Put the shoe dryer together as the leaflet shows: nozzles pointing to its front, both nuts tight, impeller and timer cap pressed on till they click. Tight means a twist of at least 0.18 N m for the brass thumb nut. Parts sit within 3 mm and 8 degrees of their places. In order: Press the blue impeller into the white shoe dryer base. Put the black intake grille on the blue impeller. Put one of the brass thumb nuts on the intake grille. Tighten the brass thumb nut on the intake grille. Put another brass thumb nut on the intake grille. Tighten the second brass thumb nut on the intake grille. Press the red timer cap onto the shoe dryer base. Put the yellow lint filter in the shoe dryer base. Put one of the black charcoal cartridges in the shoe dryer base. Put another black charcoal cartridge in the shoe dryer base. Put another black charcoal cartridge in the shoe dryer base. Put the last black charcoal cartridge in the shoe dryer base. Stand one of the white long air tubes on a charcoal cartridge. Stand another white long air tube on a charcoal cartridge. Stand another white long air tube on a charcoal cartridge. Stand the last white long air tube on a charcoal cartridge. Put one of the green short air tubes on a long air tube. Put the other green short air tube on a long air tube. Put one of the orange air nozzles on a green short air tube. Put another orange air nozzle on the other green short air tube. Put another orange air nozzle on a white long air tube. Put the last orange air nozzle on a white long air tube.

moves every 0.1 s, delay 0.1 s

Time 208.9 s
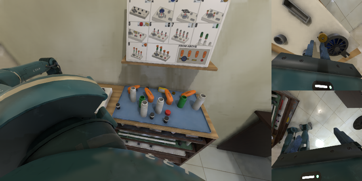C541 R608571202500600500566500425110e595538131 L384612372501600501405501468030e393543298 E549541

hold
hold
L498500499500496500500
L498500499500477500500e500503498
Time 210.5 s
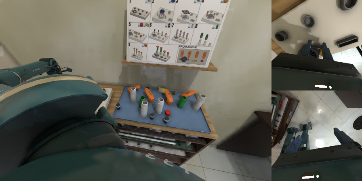C541 R608571202500600500566500425110e595537131 L383612371501600501581499442035e393543298 E549541

L499500500500444500500
L499501499500445500500e500499499
L500501499499444500500
L499500497498444500500
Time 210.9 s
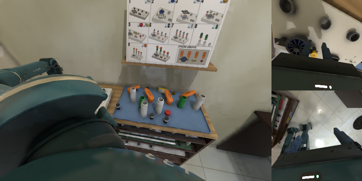C541 R608572202500600500566500425110e595538131 L384613372501600502598499518035e393543298 E549541

L498500496498447500480e500499500
L498500497499467501500
L498501497500487500500
L500500500500498500500
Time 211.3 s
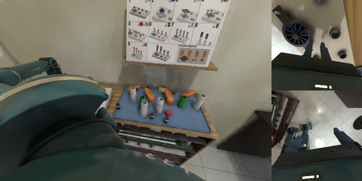C541 R608571202500600500566500425110e595538131 L383612371501600501571499570016e393542298 E549541

hold
L501500501500500500500
L500500500500504500500
L500500500500522500500
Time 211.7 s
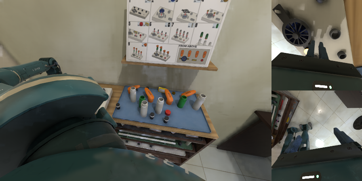C541 R608571202500600500566500425110e595538131 L383612371501600500572499569015e393542298 E549541

L500500500500542500500e500502500
L500500500501553500500
L500500500501555499500
L500500500500555500500e500503501
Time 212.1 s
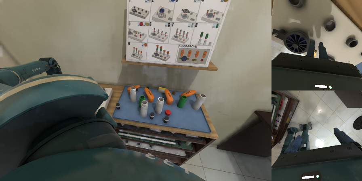C541 R608571202500600500566500425110e595538131 L383612371501600501598499518015e393542298 E549541

L500500500500556500500
L500500500500556500500
L500500500500555500500e500502501
L500500500500556500500
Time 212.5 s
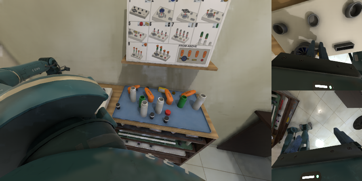C541 R608571202500600500566500425110e595538131 L383612371501600500575500434015e393542298 E549541

L500500500500555499500
L500500500500556499500e500502501
Re499498499 L500500500500555500500
L500500500500554500500e500502500
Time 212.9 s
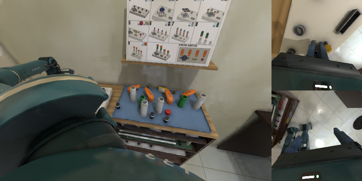C541 R608570202500600500566500425110e595538131 L383611371501600500505500400015e393542298 E549541

L500500500500555500500
L500501500500555500500
L500500500500552500500e500502500
L500500500500533499500
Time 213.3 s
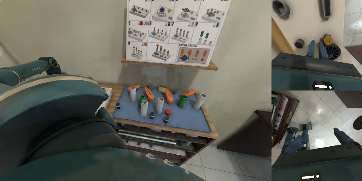C541 R608570202500600500566500425110e595538131 L383611371501600500440501420015e393542298 E549541

L500500500500512499500
hold
hold
L500500500500512500500
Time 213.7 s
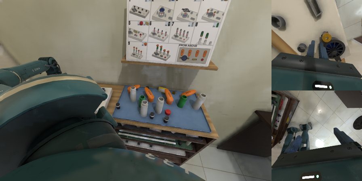C541 R608570202500600500566500425110e595538131 L383611371501600500425501434015e393543298 E549541

L500500500500522500500
L500500500500517500500
L500500500500507500500
hold
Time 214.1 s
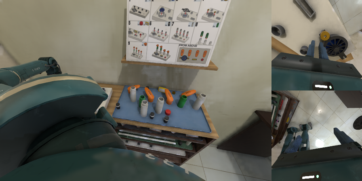C541 R608570202500600500566500425110e595538131 L383611371501600500413501451015e393543298 E549541

hold
L500500500500509500500
L500500500500517500500
L500500500500513500500
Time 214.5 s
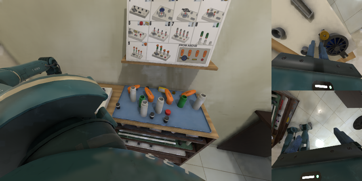C541 R608570202500600500566500425110e595538131 L383611371501600500407501462015e393543298 E549541

hold
hold
L500500500500500500520
hold
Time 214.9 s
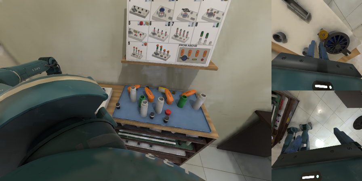C541 R608570202500600500566500425110e595538131 L383611371501600500406501466015e393542298 E549541

hold
hold
L497500499500496501500
L497500499500478501500e500502497
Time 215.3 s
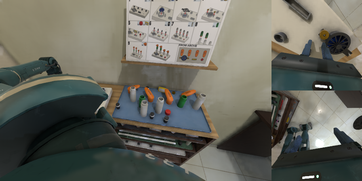C541 R608570202500600500566500425110e595538131 L384611372502600500406502465033e393542298 E549541

L497500498500458501500
L498501497499446500500
L499501497499444500500e500502499
Re500502500 L499500497499443500500
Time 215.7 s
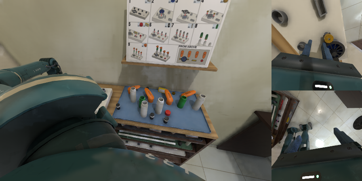C541 R608571202500600500566500425110e595538131 L384613372501600501440502420033e394544298 E549541

L498500496499444500500
L501500497499444500500
L504500498499444499500
L504500498499443499500
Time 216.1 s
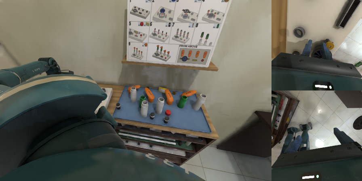C541 R608571202500600500566500425110e595538131 L383612372500600501515501401033e394544297 E549541

L502500498499443499500e500501501
L503499498499444499500
L508499500499444499500
L504499500500445500500e500499500
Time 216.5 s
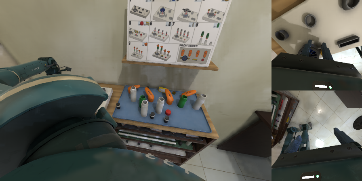C541 R608570202500600500566500425110e595538131 L383611371501600500587500451035e393542298 E549541

L500501500500444500500e500501499
L499501500500444500500
L500500499499445500500e500500502
L499500497499445500500
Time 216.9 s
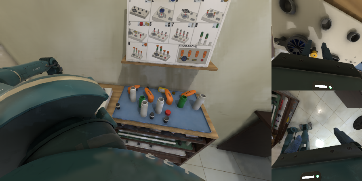C541 R608571202500600500566500425110e595538131 L384612372501600501596499528034e393542298 E549541

L498500497499448500500
L498500498500466500500
hold
L499500497499497501500
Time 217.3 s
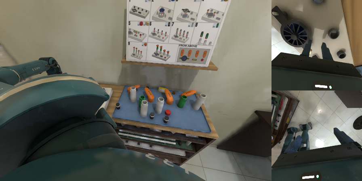C541 R608570202500600500566500425110e595538131 L384612372502600502572498570034e394541298 E549541

L499500497499500501481
L499500497499500500500
hold
hold
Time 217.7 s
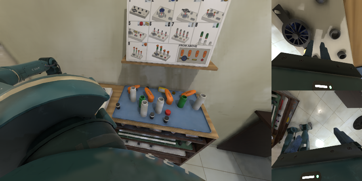C541 R608570202500600500566500425110e595538131 L383612371501600501571499571015e393541298 E549541

L500500500500504500500e500503499
L500500500500522500500e500503499
L500500500500542500500
L500500501500554500500e500502502
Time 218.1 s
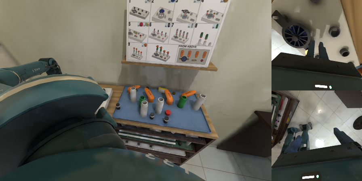C541 R608571202500600500566500425110e595538131 L383613371501600501584499554015e393542298 E549541

Re500501500 L500500500500555500500
L500500500500555500500e500504500
L500500500500555500500
L500501500500555500500
